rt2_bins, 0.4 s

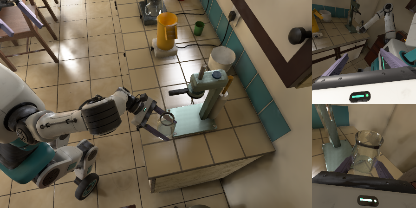R 366 -594 912, 13 -86 -50, -99 -15 0, 77. L 312 62 1184, -7 -85 -52, -88 -19 44, 128. Camera 42 -712 1737, 42 25 -87, 55 -84 2

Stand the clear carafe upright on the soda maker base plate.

0 181 122 124 128 128 176 121 128 128 128 128 128 128 0
